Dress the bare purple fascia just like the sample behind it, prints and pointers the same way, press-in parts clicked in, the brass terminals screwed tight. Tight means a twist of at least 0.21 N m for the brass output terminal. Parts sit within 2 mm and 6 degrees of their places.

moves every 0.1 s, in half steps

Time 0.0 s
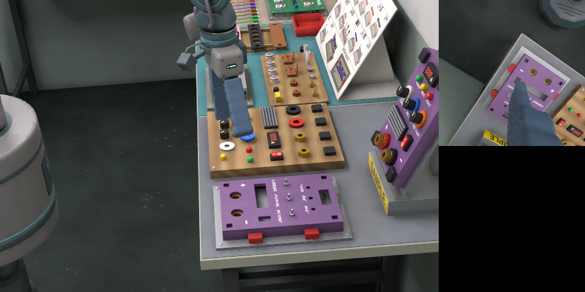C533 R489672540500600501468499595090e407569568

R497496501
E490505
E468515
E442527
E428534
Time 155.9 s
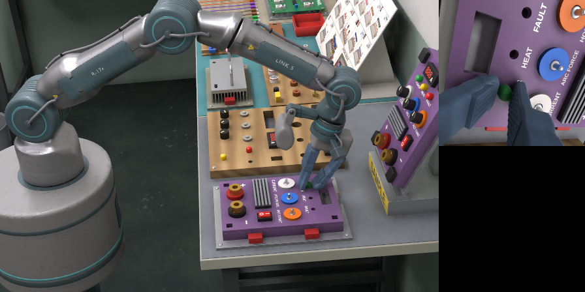C533 R530746583467594499406467497016e465648600

hold
hold
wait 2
R498498500
R498502500
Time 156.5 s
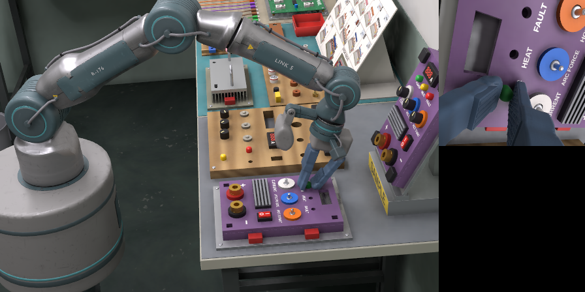C533 R530746583468595499405468497013e465647600

R498510500500500500500
R498516502
R498516502
hold
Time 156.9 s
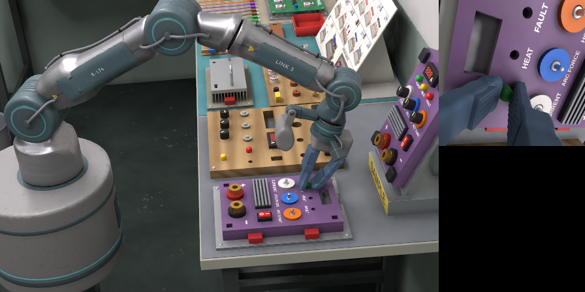C533 R530747583467594500406467497013e466648600

hold
R498504502
R498494502
R498492502
hold
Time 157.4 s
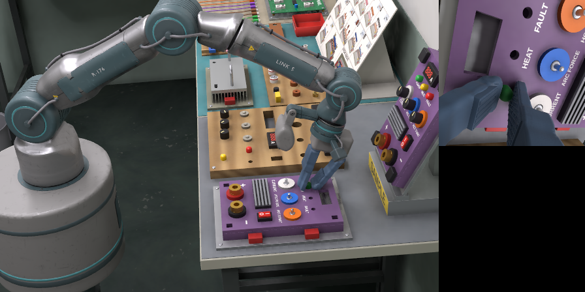C533 R530747583467594499406467497013e465648600

hold
hold
hold
R498494502
R498496502500500498510
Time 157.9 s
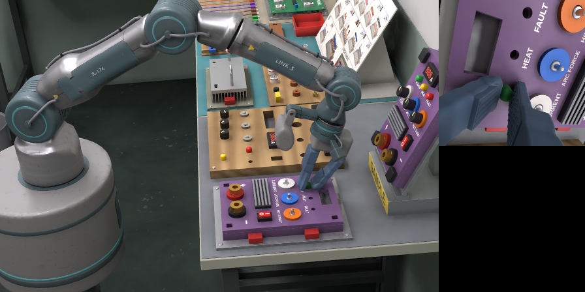C533 R530747583467595499406467497013e465647600

R498496502500500498506
hold
hold
R498502500
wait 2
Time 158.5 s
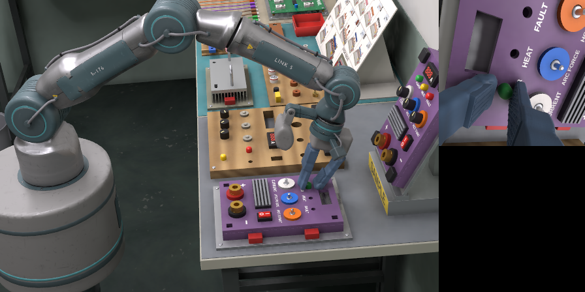C533 R530746584468595499405468497018e465647600

R496488500
R492476502
R478462513
R459458529500500500503
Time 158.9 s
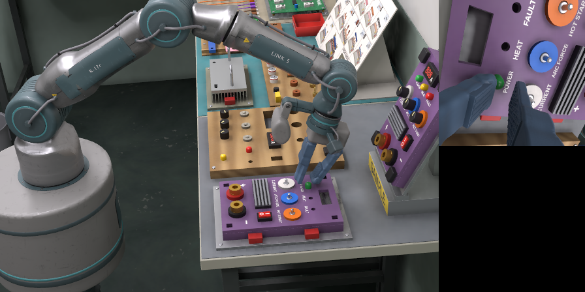C533 R527741585468595499405468497019e463644601

R437464550
R418476564
R410488571
R408494571500500502500
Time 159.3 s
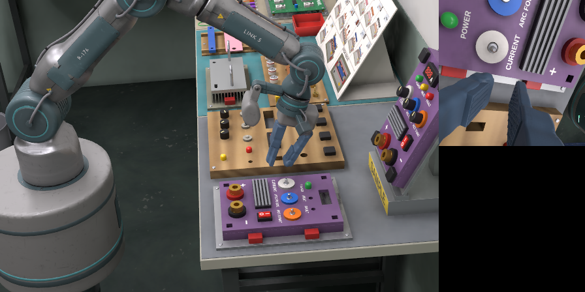C533 R511737598469595499405469497022e451629607

R408500571
R408504573
R410508573
R414512570
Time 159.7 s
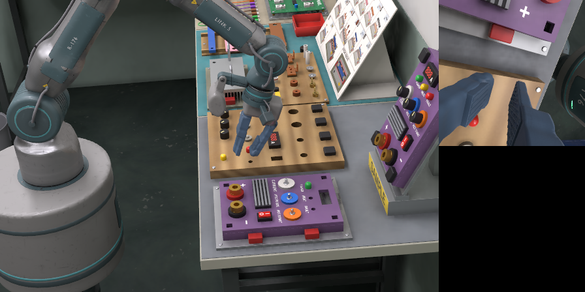C533 R492739613468595499405468497022e440619614

R426518558
R439522546
R461522531
R479516517
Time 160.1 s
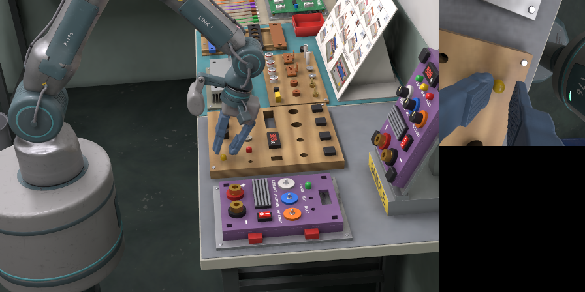C533 R482744621468595499405468497022e435616619

R492508506
hold
R498498500
hold
R498500500
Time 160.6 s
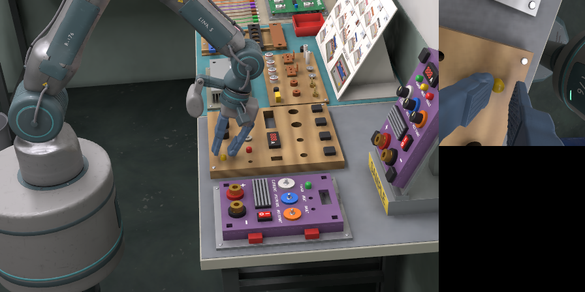C533 R481745622467595499406467497022e435616619

R498506502
R498512502
R498518502
R498522500
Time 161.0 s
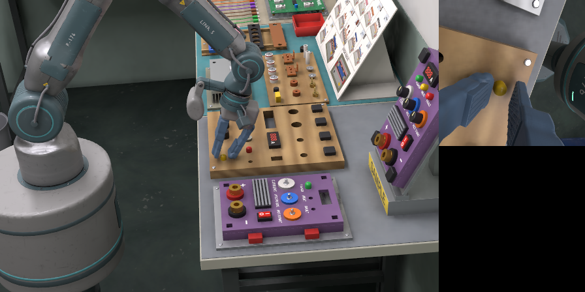C533 R481747622467595499406467497022e437617619

R500518500
R502510500
hold
R498508502500500500488
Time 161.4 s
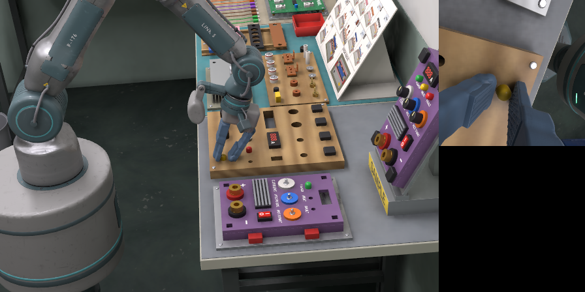C533 R482749622468595499405468497019e438618619

hold
hold
hold
hold
hold
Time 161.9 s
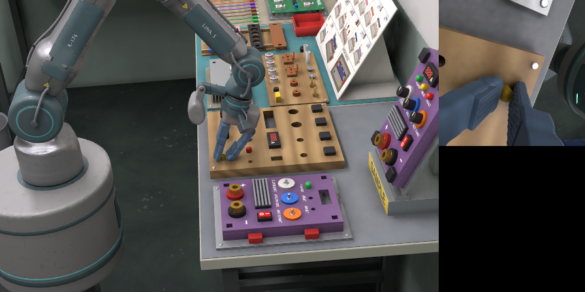C533 R482749622468595499405468497012e439618619

R496492500
R498480498
R510464486
R527456469
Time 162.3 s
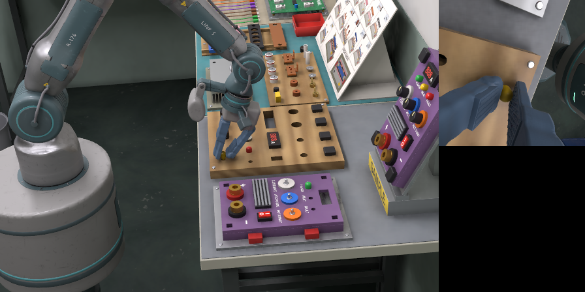C533 R483746621468595499405468497012e437617619

R549462449
R564470434
R572478424
R574480422498500500500
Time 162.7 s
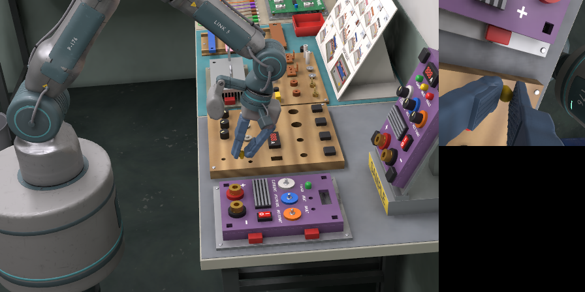C533 R495740608467595500405467497012e441620613

R574484422
R576488422
R576492422
R574494424
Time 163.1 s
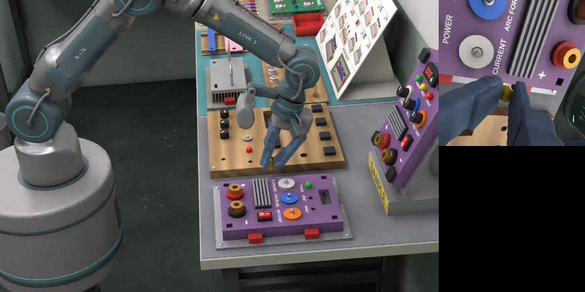C533 R510738594467594500406467497012e451629605

R572500426
R570506428
R560514437
R547520451
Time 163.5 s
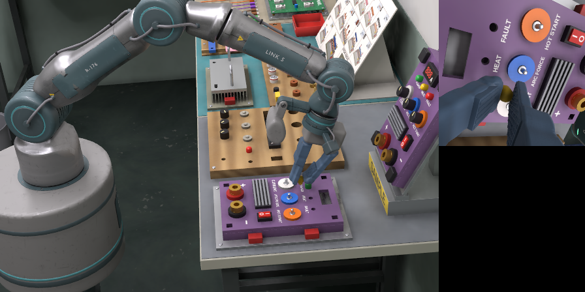C533 R526739577467594500406467497012e461643597

R527522475
R508522492500500500500
R500512500
hold
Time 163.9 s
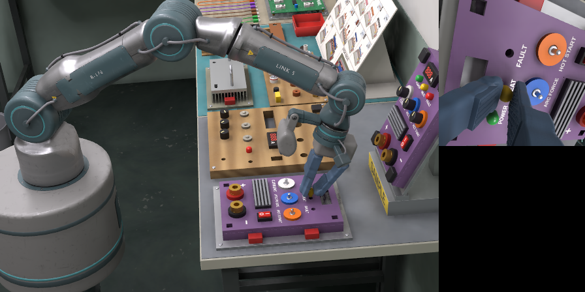C533 R530743573467594500406467497012e465649595

hold
hold
R496502504
R496506506
R496508506
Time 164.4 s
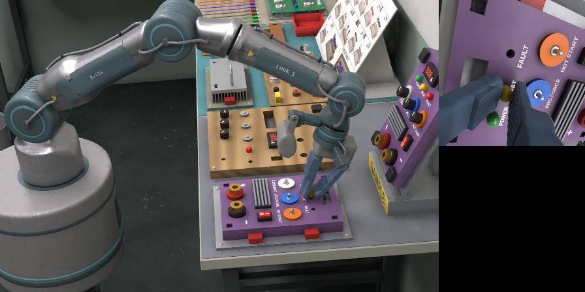C533 R530744573467594500406467497012e465649595

R496508502
hold
R498506502
hold
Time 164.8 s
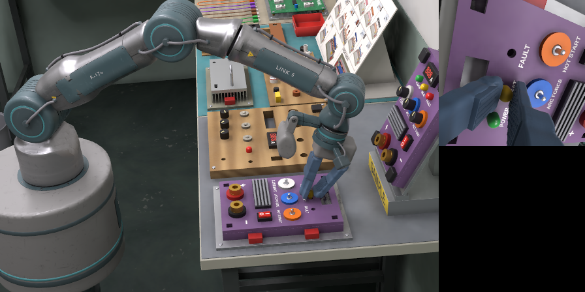C533 R530745573467594500406467497012e465650595

hold
R496506504
hold
R496506502
R496506500
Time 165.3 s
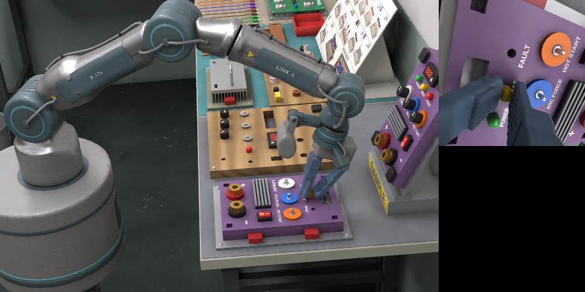C533 R530745573467594500406467497012e465650595

R498504500
R500504500
R500504502
R498498506
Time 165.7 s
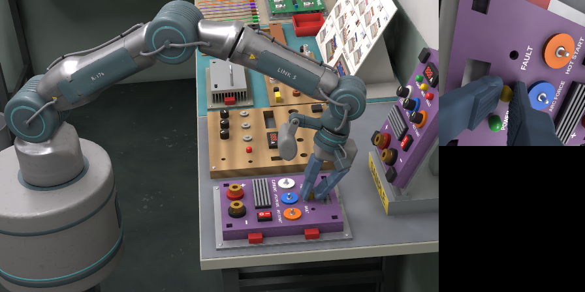C533 R530746573467594500406467497012e466651595

R496496506
R494496506
R494496504
R496496502
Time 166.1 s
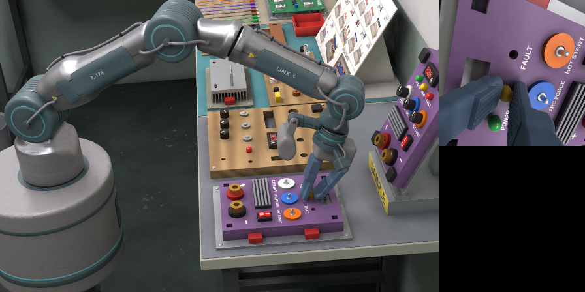C533 R530746573467595499406467497012e465650595

hold
hold
hold
R498500502500500500510
R498500502500500500504
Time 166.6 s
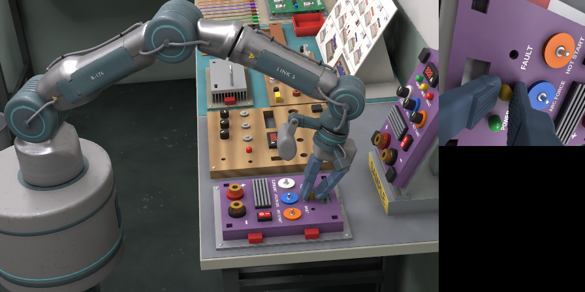C533 R530746573467594500406467497018e466650595

hold
hold
hold
hold
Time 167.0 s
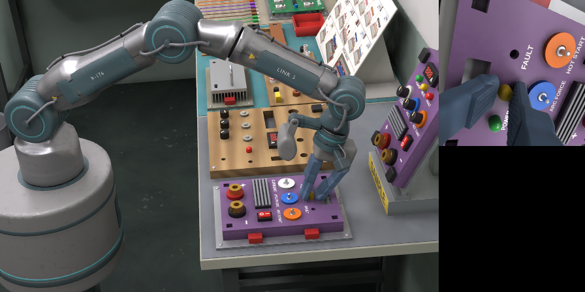C533 R530746574467594500406467497016e466650595

R498496502500500498491
hold
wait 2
R498498502
R498500502
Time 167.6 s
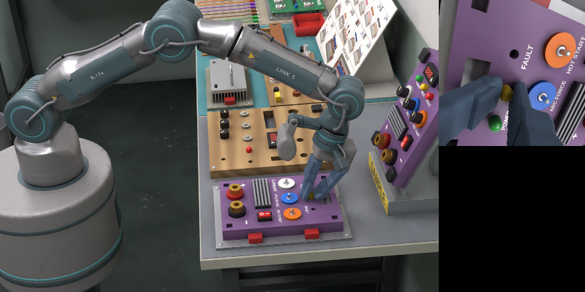C533 R530746574468595500405468497013e465650595

R498506500500500500500
R498514500
R498516500
hold
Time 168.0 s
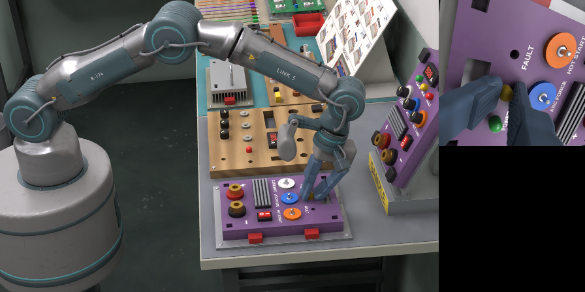C533 R530747574467594500406467497013e466651595

R498516502
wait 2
R498506502
R498496502
R498492502
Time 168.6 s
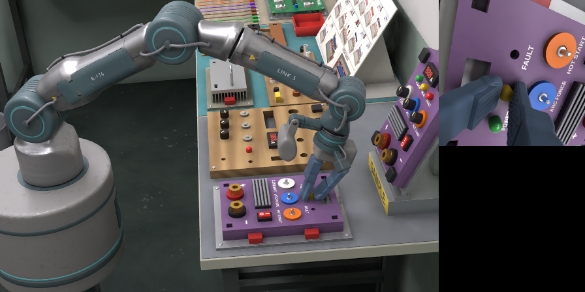C533 R530747574467594500406467497013e466651595

hold
hold
R498494502
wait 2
R498496502
R498496502500500498510
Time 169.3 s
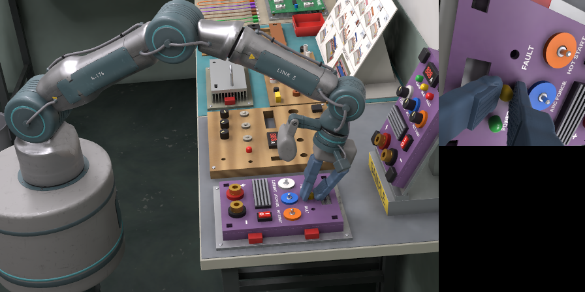C533 R530747574467594500406467497013e466650595

R498498502500500498506
hold
hold
hold
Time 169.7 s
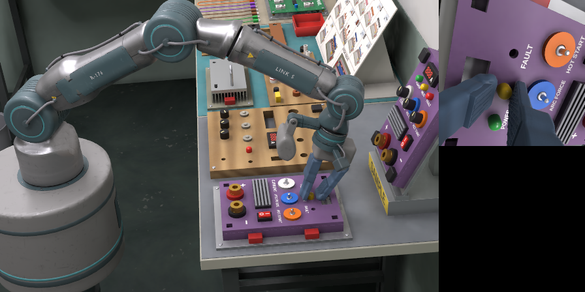C533 R530746574468595500405468497018e465650595

hold
hold
hold
R496490500
R494478502
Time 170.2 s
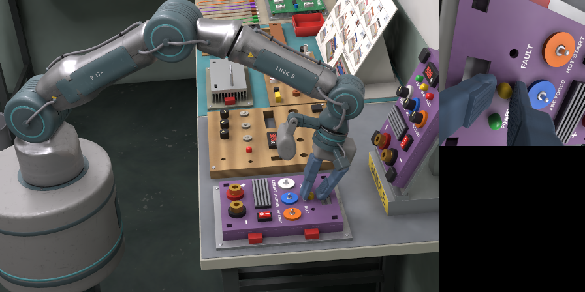C533 R530745574468595500405468497019e465649595

R486466514
R477460531
R467464555498500500500
R454474573
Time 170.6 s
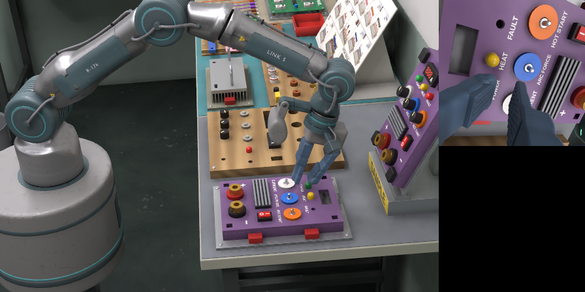C533 R525739582468595499405468497019e461642599

R446484587500500502503
R446490591500500500503
R446496591500500500503
R445500593
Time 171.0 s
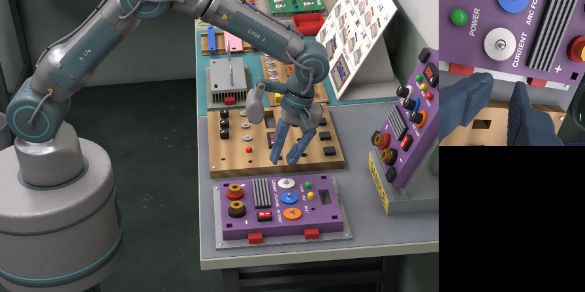C533 R514738600468595499405468497022e453631608

R445502591
R445506591
R446510589
R450514585
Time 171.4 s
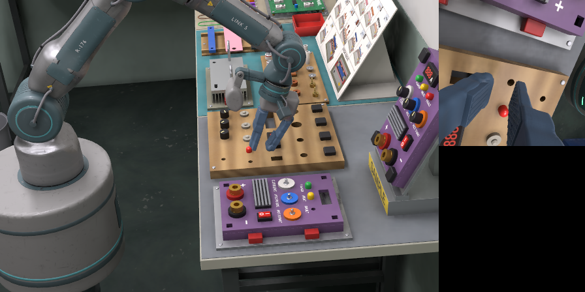C533 R503740619468595498405468497022e447624617

R458516569
R467518553
R477518533
R487516518
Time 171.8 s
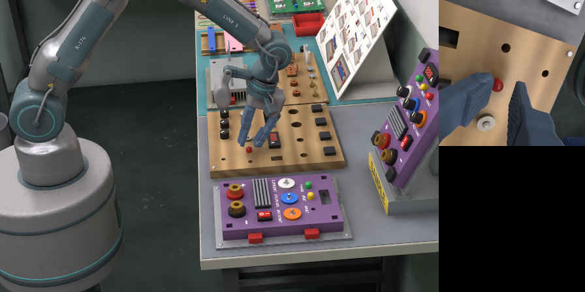C533 R497744628468595499405468497022e444623622

R496508506
hold
R498498500
hold
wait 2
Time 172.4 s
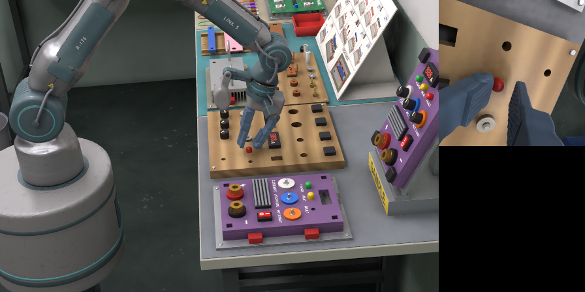C533 R497745629467595499406467497022e445623622

R498504500
R500512500
R500520500
R500520500
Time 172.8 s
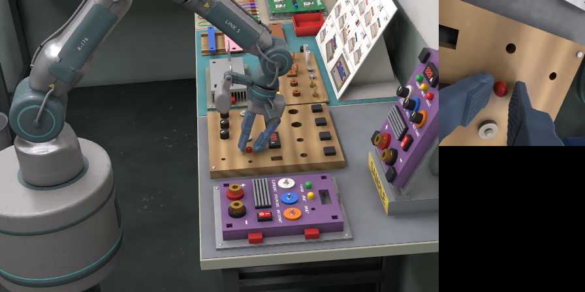C533 R497747628467595499405467497022e446624622

R500516500
R500510500
R500508500
R498508500500500500487
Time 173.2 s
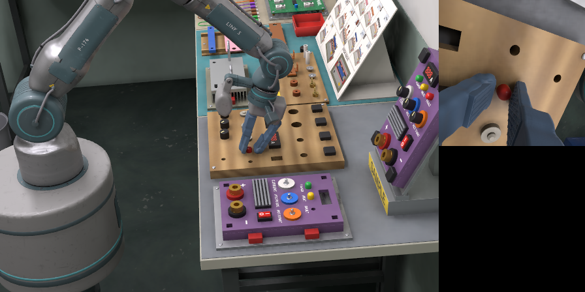C533 R498749628468595499405468497019e447625622

hold
hold
hold
hold
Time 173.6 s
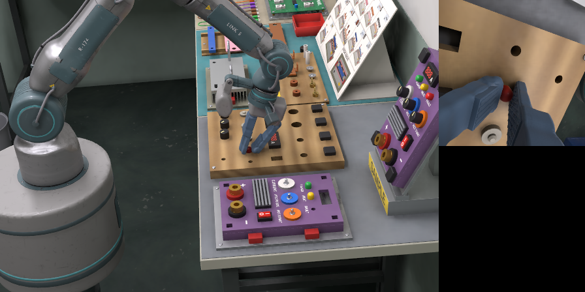C533 R498749628468595499405468497012e448626622

hold
R496492500
R498478498
R509462480
R519456457
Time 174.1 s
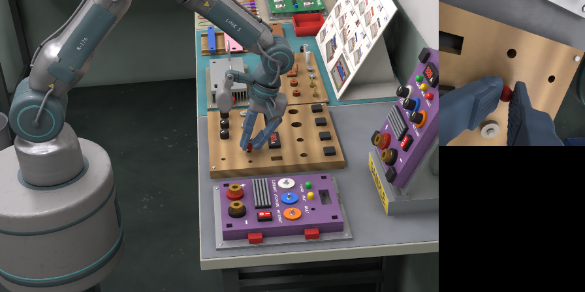C533 R499745626468595499405468497012e446624622

R532462429
R542470411
R547478401
R549482397
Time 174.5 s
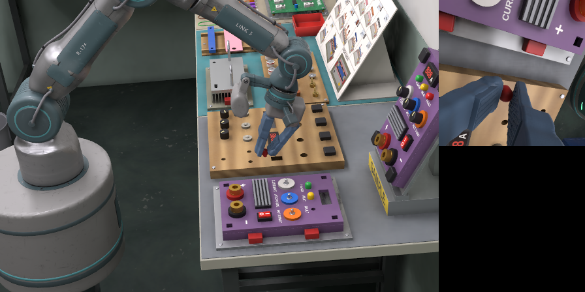C533 R508739607468595500405468497012e449626613

R549484397
R549488397498500500500
R547492397
R549496397
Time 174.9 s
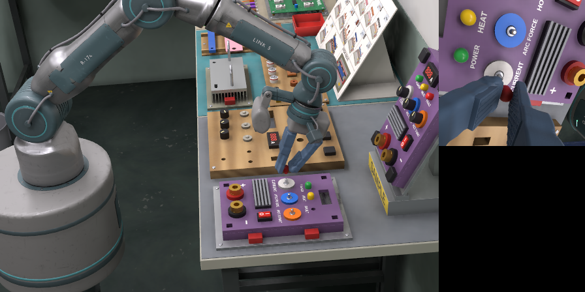C533 R519737586467594500406467497012e455634603

R548500399
R546504403
R538512417
R529518437
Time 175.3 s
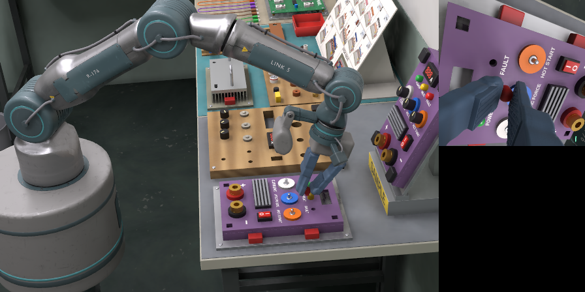C533 R529739567467595500406467497012e463646593

R517524462
R506522486
R500512498
R498502502
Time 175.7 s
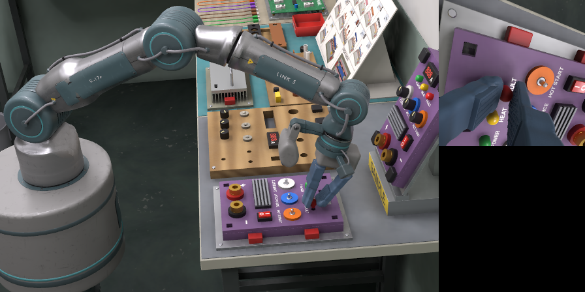C533 R531743563468595499405468497012e465652590

R498498502500500500500
hold
hold
R496502502
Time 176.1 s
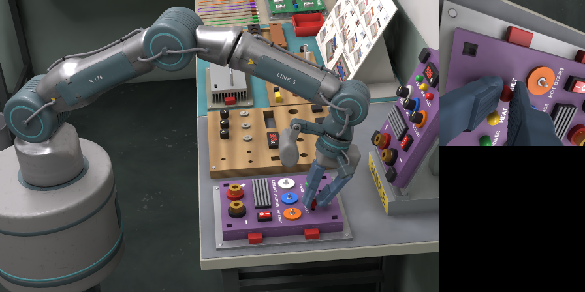C533 R531743563467595499405467497012e465652590

R496506504
R496510504
R498508502
R498506502
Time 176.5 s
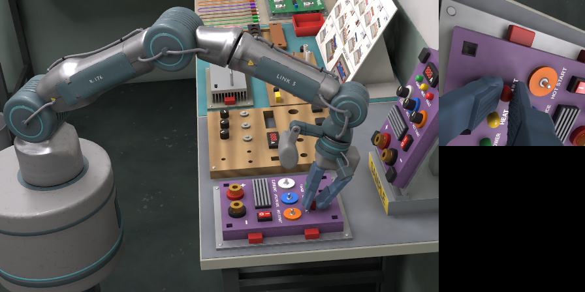C533 R530745564468595499405468497012e466652590

hold
hold
R498506500
R500506500
hold
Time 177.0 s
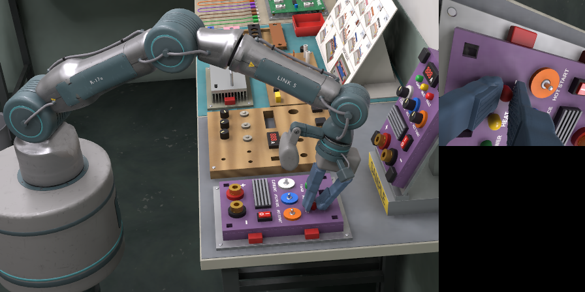C533 R531746563467594500406467497012e466653590

R498500504
R496494504
R494494504
R494494502
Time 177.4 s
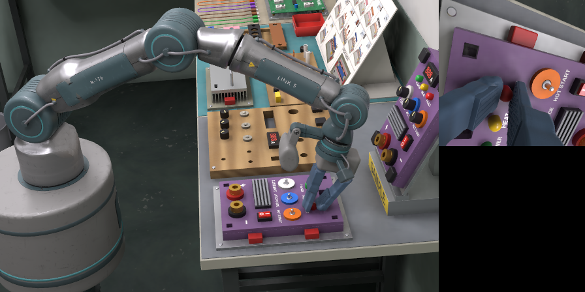C533 R531746563468595499405468497012e466653590

R494494500
R496496500
R498496500
R498498502
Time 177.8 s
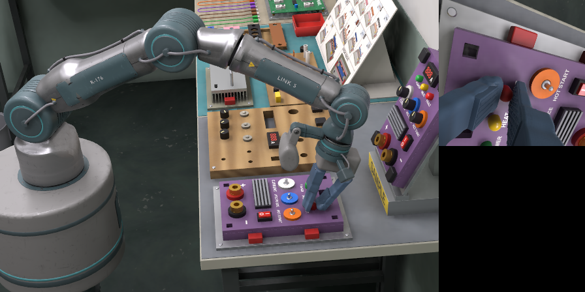C533 R531746563467595500405467497012e466653590

hold
R496496502
R496496502
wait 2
R496500502
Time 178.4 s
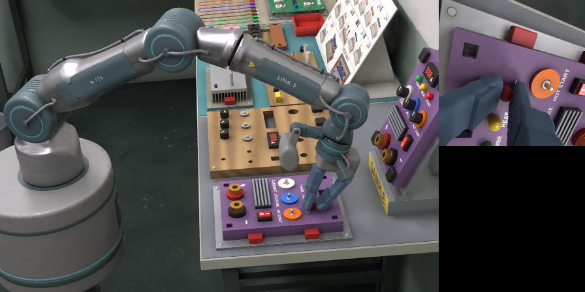C533 R531746563468595499405468497012e466653590

R498502502500500500510
R498500502500500500505
hold
hold
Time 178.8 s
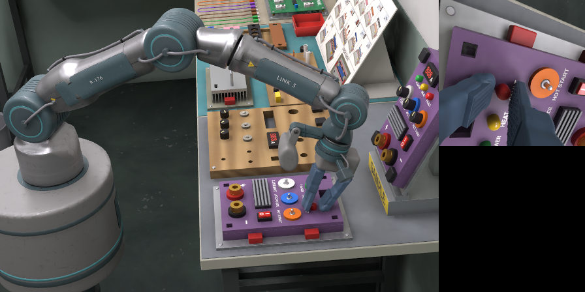C533 R530746563467595500405467497017e466653590

hold
hold
R498498500500500500490
hold
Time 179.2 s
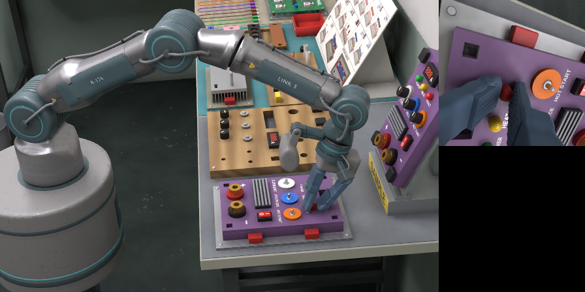C533 R531746563467594500406467497013e466653590

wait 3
R498500502
R498502502
R498510502
R498516502
